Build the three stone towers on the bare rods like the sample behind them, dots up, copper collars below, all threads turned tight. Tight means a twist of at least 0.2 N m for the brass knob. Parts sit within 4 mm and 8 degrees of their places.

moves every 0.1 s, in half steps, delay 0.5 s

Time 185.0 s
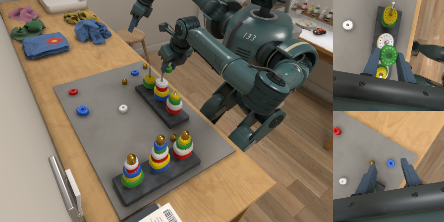C544 R468613500460591510525500597049e515573564 L508624436479591535586501551033e563584356

L498518501
L500524500502500499500
L500528500
L500538500
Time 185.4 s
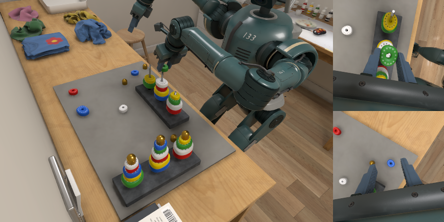C544 R468613500461591510525500597049e515573564 L504626440479591535586500551033e559585359

L500544500
L500538500
L500526500500500500510
hold
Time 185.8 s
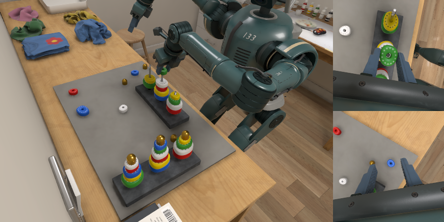C544 R468613500460591510525500597049e515573564 L503631440479591535586500552033e558587360

L500504500
hold
hold
hold
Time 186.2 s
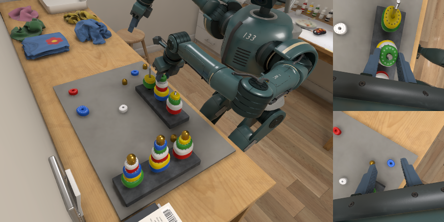C544 R468613500461591510525500597049e515573564 L503639440479591535586500551033e558591359

R499514498500508500500 L501482497
R499532498500520500500 L502462492500502500500
R501560497500536500500 L508436473500512500500e520470487
R500582496500550500500 L516422450498522501500
R502596495500558500500 L525424428500532500500
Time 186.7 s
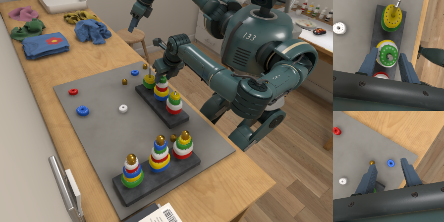C544 R468613500460591510525500597049e515573564 L503640440479591535586500551043e558592359

R502600495500562500500e465514451 L530442411500538500500
R503600494500564500500 L533456401500542500500
R505598493500562500504 L534466398499542498500
R503594494500556500500 L534476393499542498500
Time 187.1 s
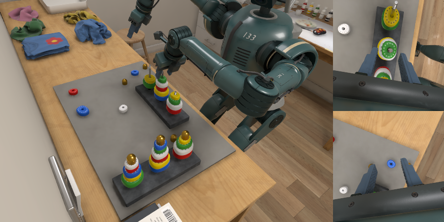C544 R468622500463591517543500590049e513574562 L505630436481591536589500546043e560589358

R503582494500550500500 L534484391500540500500
R503560494500536500500 L538490389500538500500
R503536496498522501500 L537494387499538498500
R502518499498510501500 L536496385497536499500e541504483
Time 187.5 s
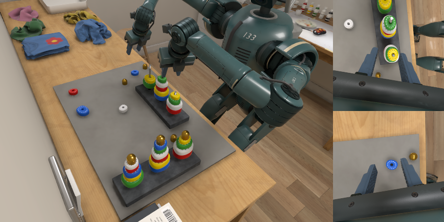C544 R469644498475591532579500562049e505577552 L511618417491591540598500520043e570588349

R500504500 L534500386497530499500e540498485
L534502393499524498500e539488488
L529506405499518498500e536480492
L520504432498510501500e522484495
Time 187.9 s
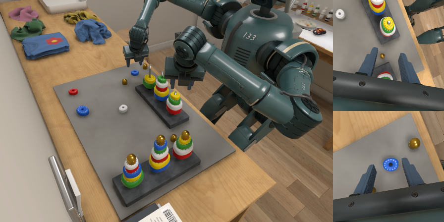C544 R469659497487591539594500533053e499584543 L519614394503591541600501491043e580591343

L511504458498504501500e514496497
L505502479
hold
hold
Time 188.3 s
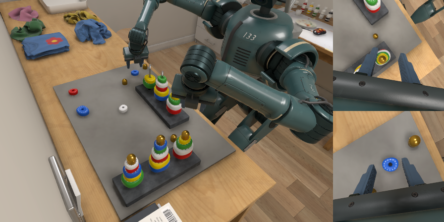C544 R469660497487591539595500531053e498586542 L526614370512591540596500471043e588591340

hold
hold
R500516500
R500532500e495508491
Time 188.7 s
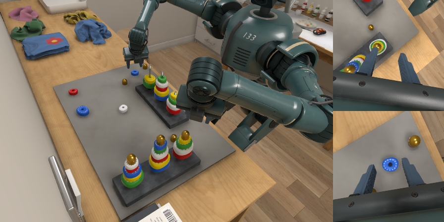C544 R469660497487591538595500531053e498586543 L528614362513591539595500468043e592589339

R500542500
R500542500
R501534502
R500520500500500500460
R500508500500500500460
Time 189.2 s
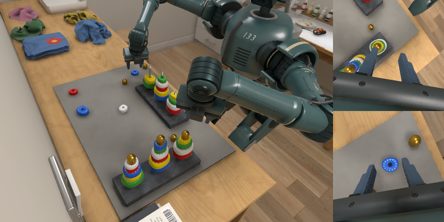C544 R469663497487591539595500531053e498586542 L528614362513591538595500468043e592589339

R500502500500500500460
R500500500500500500460
R500498500
R500484500500498500500
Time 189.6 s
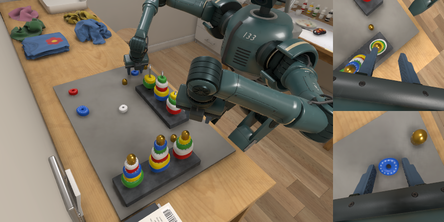C544 R469670497487591539595500531052e497589541 L528614362513591538595500468043e592589339

R503464496500494500500
R508440485500478500500
R514424475500462500500
R520418466500448500500
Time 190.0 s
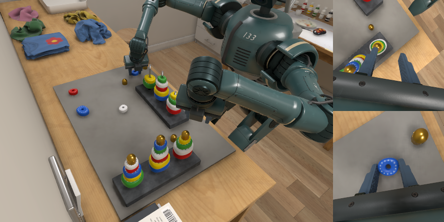C544 R469671497487591539595500531039e497590540 L528614362513591538595500468043e592589339

R526424459500438500500e515456508
R527428454500434500500e515458503
R529434453500434500500e514466506
R533438451499432498500e514470506
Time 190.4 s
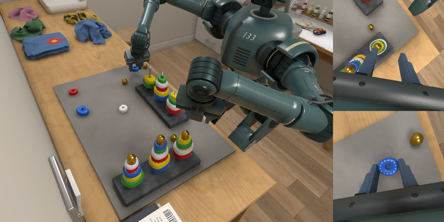C544 R470662495483591537591500542039e498587542 L528614362513591538595500468043e592589339

R534440450499432498500
R535442447500432500500
R538446443500432500500
R540450440500432500500
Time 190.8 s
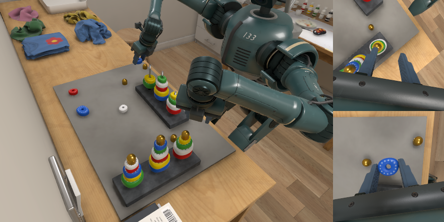C544 R476645486468591526563500578039e501578543 L528614362513591538595500468043e592589339

R544454438499432498500
R547458436499432498500e503484489
R551464434500434500500e502484483
R551476434500444500500e496490471
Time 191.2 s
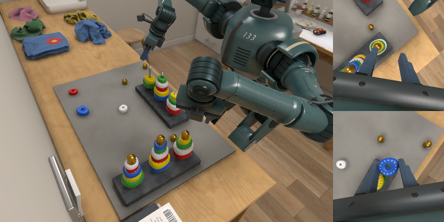C544 R483633475460591507517500599039e504572545 L528614362513591538595500468043e592589339

R548490438499456498500e492494464
R536502453499472498500 L500500500
R525508471
R513506486498496501500
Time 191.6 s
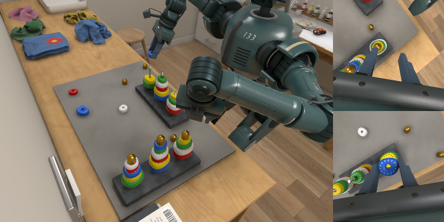C544 R493623462462591487467500594039e505568543 L528614362513591538595500468043e592589339

hold
hold
hold
R499502489
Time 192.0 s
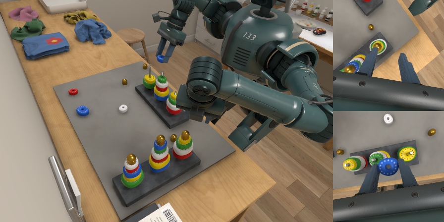C544 R502621450467592477442500581039e504567536 L528614362513591538595500468043e592589339

R498504479
R499508469
R499510464
R498512471
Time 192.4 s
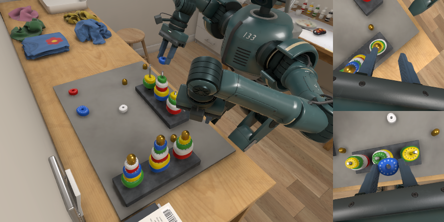C544 R503622449467591476441500581039e503567534 L528614362513591538595500468043e592589339

R498514483
R501518493
R501520497
R500526500
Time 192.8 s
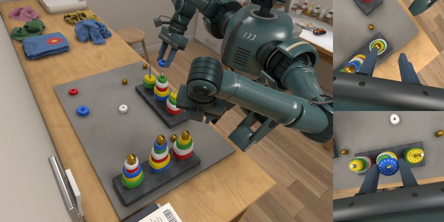C544 R503623444467591476441500581039e503566530 L528614362513591538595500468043e592589339

R500530500
R500530500
R500524500500500500510
R501514502
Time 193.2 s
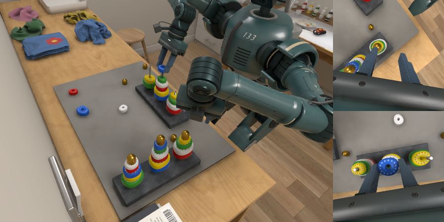C544 R502627440467591476441500581039e502567525 L528614362513591538595500468043e592589339

hold
R500500500
hold
hold
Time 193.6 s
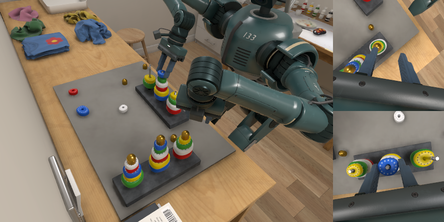C544 R502633440467591476441500581039e500570524 L528614362513591538595500468043e592589339

hold
R500482500e507486501
R497462499
R484452495
R464460492499500503500
R428488484496500505500
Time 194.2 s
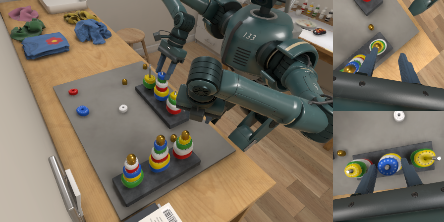C544 R502634440467591476441500581049e500571524 L528614362513591538595500468043e592589339

R399520477495500507518
R385544476495500507500e484538491
R381552473495500507500e483540484
R381558473495500507500
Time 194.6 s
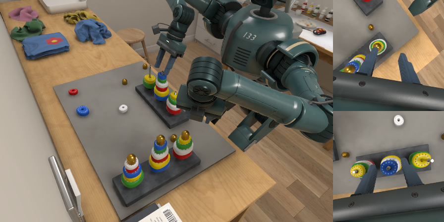C544 R500626440467591476441500581049e501568525 L528614362513591538595500468043e592589339

R384562474493498508500
R384564474493498508500
R384566474496500509500
R386566473497500506500
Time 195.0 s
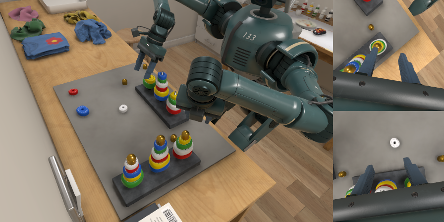C544 R479631435463589473441500581064e499573525 L528614362513591538595500468043e592589339

R386564473497500506500
R391558475496500505500
R402550478496500505500
R428536484
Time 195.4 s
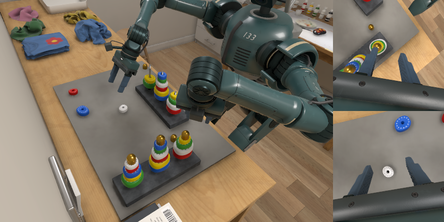C544 R453643430459586469441500581067e495584519 L528614362513591538595500468043e592589339

R456522490
R480510493
hold
R499500498
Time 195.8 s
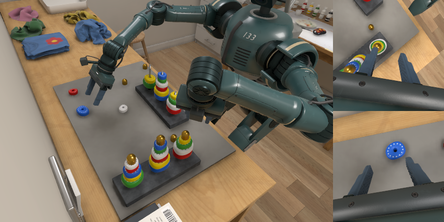C544 R430656425456584468441500581067e494598506 L528614362513592538595500468043e592589339

hold
hold
hold
hold
